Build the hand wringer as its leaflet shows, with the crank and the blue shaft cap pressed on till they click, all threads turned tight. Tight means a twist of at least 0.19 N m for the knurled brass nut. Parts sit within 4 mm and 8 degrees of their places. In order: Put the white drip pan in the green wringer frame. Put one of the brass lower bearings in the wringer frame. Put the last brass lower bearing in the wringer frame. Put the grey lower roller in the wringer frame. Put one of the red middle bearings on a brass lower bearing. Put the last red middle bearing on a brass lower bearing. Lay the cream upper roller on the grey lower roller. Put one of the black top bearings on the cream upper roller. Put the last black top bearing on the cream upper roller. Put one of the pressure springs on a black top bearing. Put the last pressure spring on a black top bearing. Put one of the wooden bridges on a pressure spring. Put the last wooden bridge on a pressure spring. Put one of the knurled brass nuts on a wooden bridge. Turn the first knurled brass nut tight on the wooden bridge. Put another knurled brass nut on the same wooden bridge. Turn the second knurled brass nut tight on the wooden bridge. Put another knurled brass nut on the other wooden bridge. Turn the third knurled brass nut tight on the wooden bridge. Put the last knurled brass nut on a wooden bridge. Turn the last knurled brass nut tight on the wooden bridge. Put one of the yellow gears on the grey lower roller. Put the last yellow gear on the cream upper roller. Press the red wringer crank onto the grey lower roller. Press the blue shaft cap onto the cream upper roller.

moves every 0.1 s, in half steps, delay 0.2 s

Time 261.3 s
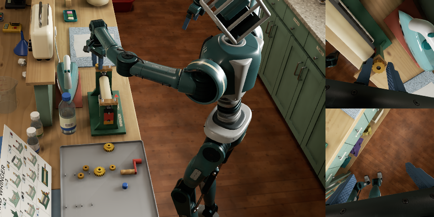C541 R564777740477597513549500587110e643741762 L454810677499600499418500558031e492756613

L498500499502382501500
L500500500502382501500
L500500500500382500500
L500500500500382500500
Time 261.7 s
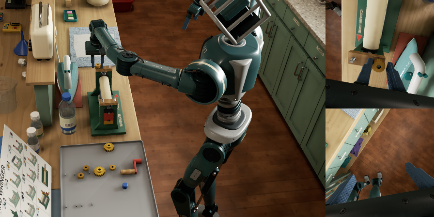C541 R564777740477597513549500587110e643741762 L453810677499600500404499474031e492755612

L500500500499382502500
L500500500501382503500
L500500500502384501500
L500500500502382501500
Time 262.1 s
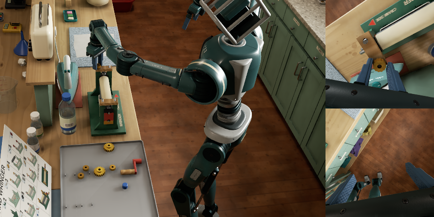C541 R564777740477597513549500587110e643741762 L454810677499600499459499409031e492755613

L500500500500382500500
L500500500500382500500
L500500500500382500500
L500500500502382501500
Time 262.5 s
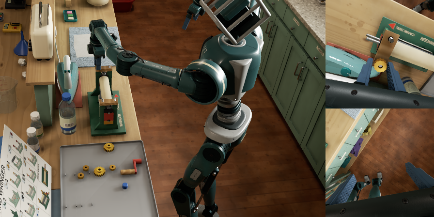C541 R564777740477597513549500587110e643741762 L453810677499600499544500410031e492755612

L500500500502382501500
L501500498500382500500
L500500500500392500500
L500500500500432500500
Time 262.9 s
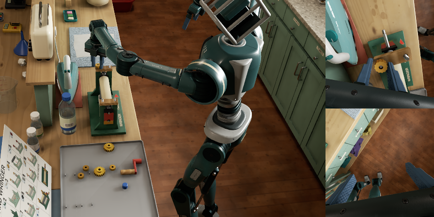C541 R564777740477597513549500587110e643741762 L453810677499600500597501477031e492755612

L500500500500474500500
hold
hold
L500500500500534500485
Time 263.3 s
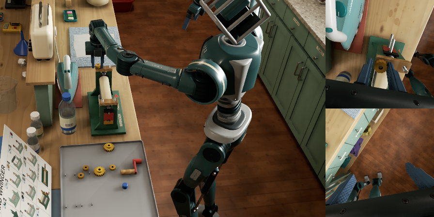C541 R564777740477597513549500587110e643741762 L454810677499600499598501519031e492755613

L500500500500568500500
L498500499500580500500
L496500499500582500500
L496500499500582500500
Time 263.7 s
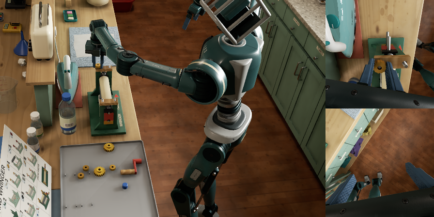C541 R564777740477597513549500587110e643741762 L454810678499600499599501487024e492755612

L494500498500582500500
L494500498498580499500
L494500498498580499500
L494500498500582500500
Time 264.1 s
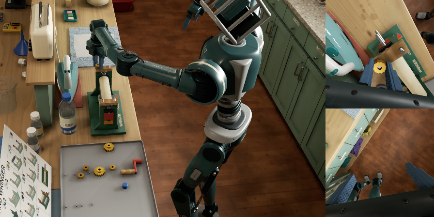C541 R564777740477597513549500587110e643741762 L454810678499600500574500433024e492755612

L494500498500582500500
L494500500499580502500
L494500500499580502500
L494500500499582502500
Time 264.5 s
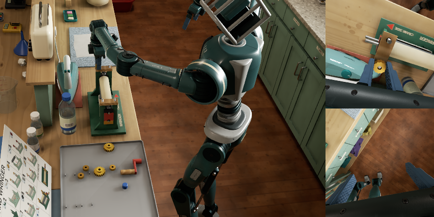C541 R564777740477597513549500587110e643741762 L454810677500600499523500403024e492755612

L494500500499582502500
L494498500500582500500
L494498500500582500500
L494498500499582502500
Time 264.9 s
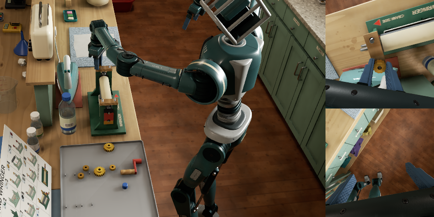C541 R564777740477597513549500587110e643741762 L454810677499600500464499407024e492755612

L493498502499580502500
L495498502499580502500
L495498502499582502500
L495498502500582500500
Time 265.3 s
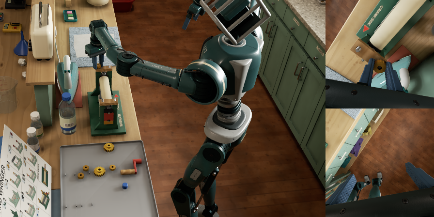C541 R564777740477597513549500587110e643741762 L454810677500600499418499443024e492755612

L495498502500582500500
L495498502502582501500
L495498502502582501500
L497498503500580500500
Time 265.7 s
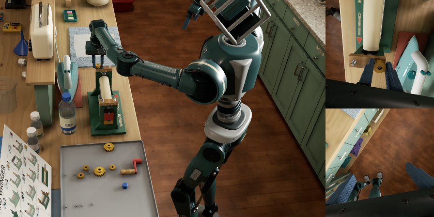C541 R564777740477597513549500587110e643741762 L454810677499600499400499500024e492756613

L497498503500580500500
L497498503500582500500
L497498501500582500500
L497498501500582500500
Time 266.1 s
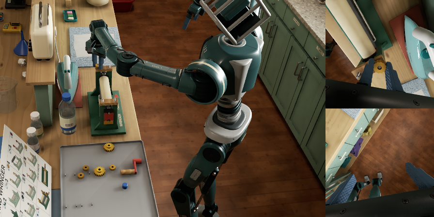C541 R564777740477597513549500587110e643741762 L454810677499600499418500557024e492756612

L497498501501582498500
L497498501499582497500
L497498501498582499500
L497498501500582500500
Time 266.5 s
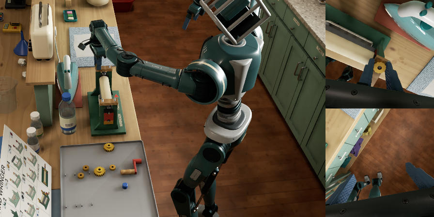C541 R564777740477597513549500587110e643741762 L454810677499600500464500593024e492756612

L497498501500582500500
L498498499500582500500
L500500500500486500500
hold
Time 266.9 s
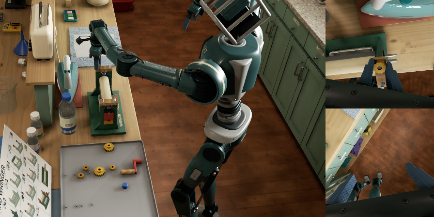C541 R564777740477597513549500587110e643741762 L454810677499600500523501597024e492756612

hold
hold
hold
L502500501500514500500
L502500501500528500500
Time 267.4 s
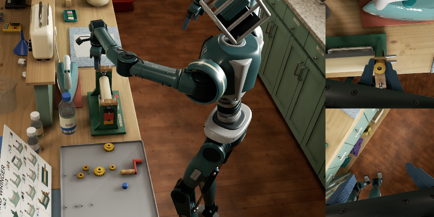C541 R564777740477597513549500587110e643741762 L454810677499600500510501600024e492756612

L503500499500534500500
L503500499500532500500
L503500499500520500500
hold
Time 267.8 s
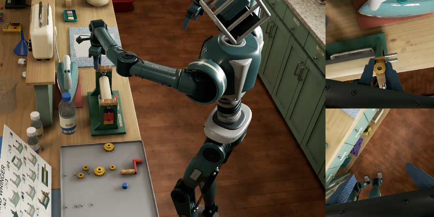C541 R564777740477597513549500587110e643741762 L454810677499600500525501597024e492756612

hold
L501500498498514499500
L501500498499526497490
L501500498500520500500
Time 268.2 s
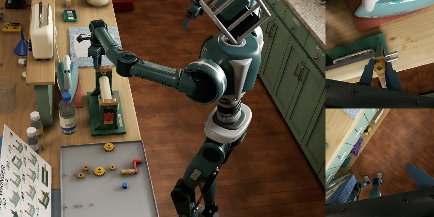C541 R564777740477597513549500587110e643741762 L454810677499600500533501594024e492756612

L501500498500508500500
hold
hold
hold
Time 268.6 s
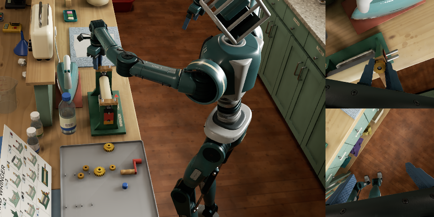C541 R564777740477597513549500587110e643741762 L454810678499600500544501590024e492756612

hold
L501500498500516500500
L501500498500526500500
L501500498498520499500
hold
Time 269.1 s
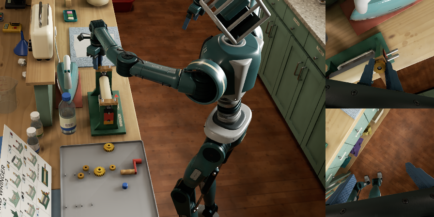C541 R564777740477597513549500587110e643741762 L454810678499600500550501587024e492756612

hold
L501500498500504500510
hold
hold
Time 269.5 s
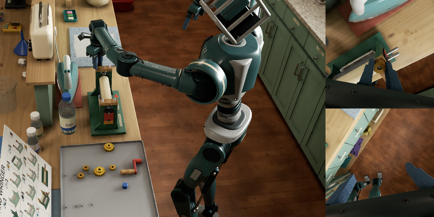C541 R564777740477597513549500587110e643741762 L454810678499600500554501584024e492756612

hold
L500498500
L500486500
L501472498500498500508
L503456484500492500500
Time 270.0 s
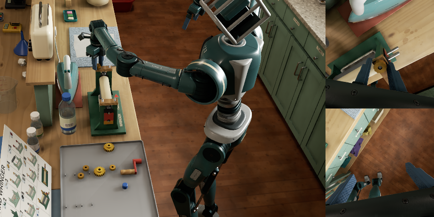C541 R564777740477597513549500587110e643741762 L454810677499600500555501583034e492756612

L509450463500486500500
L515460431500478500500
L521478403500472500500
L525492386500470500500
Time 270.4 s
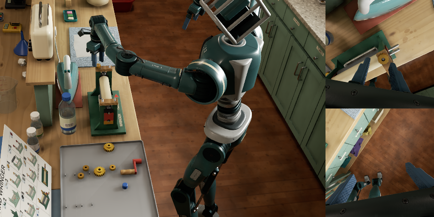C541 R564778741477597513549500587110e643741762 L455802674499600500551501586042e491752607

L528498381500468500500
L529500379500468500500
L530500377501468498500
L529502379499468497500
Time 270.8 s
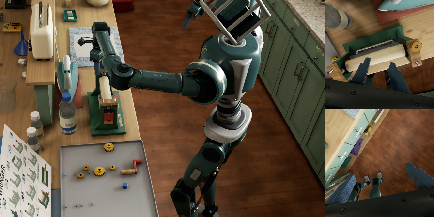C541 R564777740477597512549500587110e643741762 L460799651499600500531500595042e489751581

L529502379499468497500
L529502379498468499500
L529504379498468499500
L528516383501468498500
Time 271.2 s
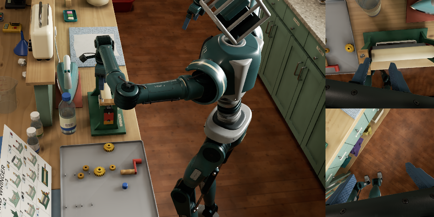C541 R564777740477597512549500587110e643741762 L466799625499600500507500600042e497753556

L525530390501468498500
L522552400498468499500
L521570408498468499500
L521582414501468498500
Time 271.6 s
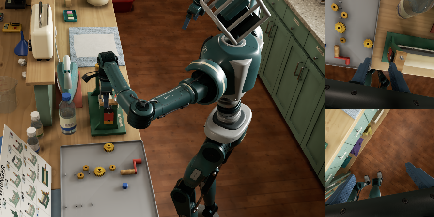C541 R564777740477597512549500587110e643741762 L472802600499600500483500599042e511756535

L520586416501468498500
L518586417500468500500
L518584417500468500500
Re502500501 L518582422500470500500e548500476
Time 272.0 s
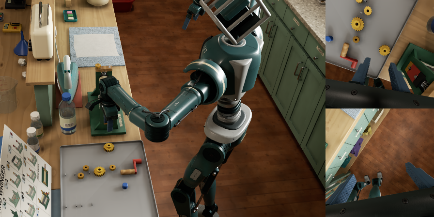C541 R564777740477597513549500587110e643741762 L476819580500600500460500592042e526757523

L517576427500472500500
L513556445502478501500
L509536463500486500500
L504518482
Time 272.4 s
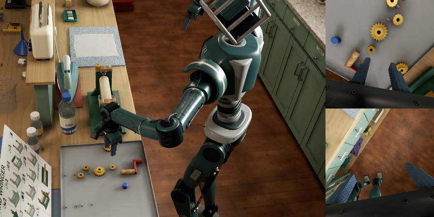C541 R564777740477597513549500587110e643741762 L480837563500600500440500580042e536757518

hold
hold
hold
L502506501
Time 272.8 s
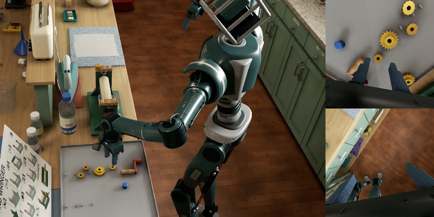C541 R564777740477597513549500587110e643741762 L482842558500600500436500577042e538756517

L503516503500498500500
L505528504
L508536503500498500500
L506540502
L506538502
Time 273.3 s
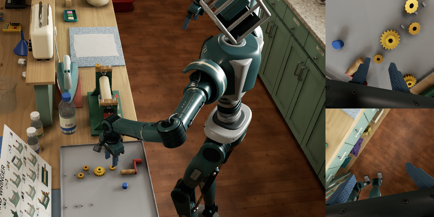C541 R564777740477597513549500587110e643741762 L482845558500600500435500576042e537757518

L503532503
L500524500
L500516500
L500508500
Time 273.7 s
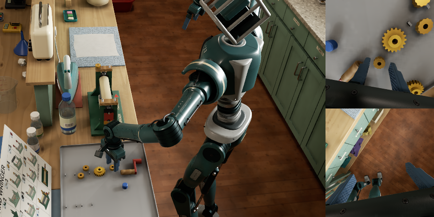C541 R564777740477597513549500587110e643741762 L483853559500600500435500576042e533757519

L500504500
hold
L500500500
L500500500500498500472
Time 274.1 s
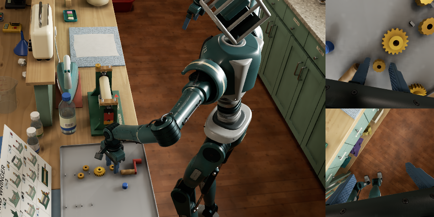C541 R564777740477597513549500587110e643741762 L483856559500600500435500576042e532758520

hold
hold
hold
hold
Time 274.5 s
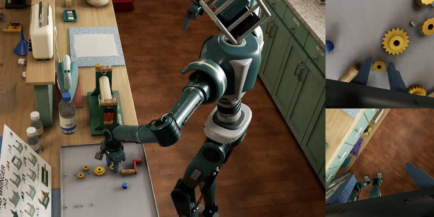C541 R564777740477597513549500587110e643741762 L483856559500600500434500575031e532758520

hold
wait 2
L500492500
L500480500
L498460506500496500500
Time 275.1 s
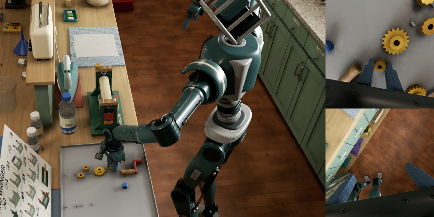C541 R564777740477597513549500587110e643741762 L483856559500600500434500575024e532758520

L499440516500490500500
L496424535500476500500
L494416555500464500500
L491412569500454500500
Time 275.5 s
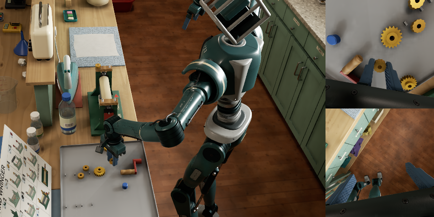C541 R564777740477597513549500587110e643741762 L483846561500600500430500571024e535756519

L491412575500450500500
L490412577500448500500
L490414579500446500500
L490414579501446498500
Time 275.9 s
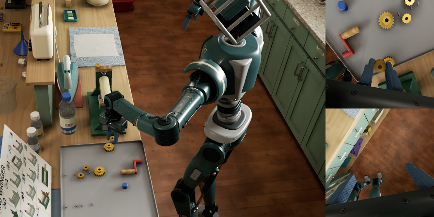C541 R564777740477597513549500587110e643741762 L481826576499600500410499543024e532757520

L489414581501446498500
Re498500499 L488424585500446500500e433486553
L488436591500446500500
L487458599500446500500
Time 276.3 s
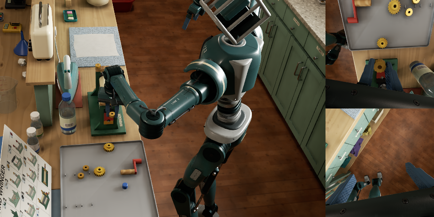C541 R564777740477597513549500587110e643741762 L479807594500600500400500504024e519757528

L486480609500446500500
L484492615502446501500
L485498617502446501500
L484500619502446501500
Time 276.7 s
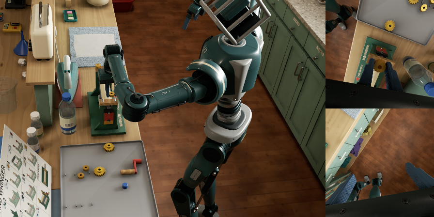C541 R564777740477597513549500587110e643741762 L476800617500600499407500464024e504753544

L484500619502446501500
L484500619502446501500e468484612
L484500619502446501500e477484617
L484500619501446503500e486494614
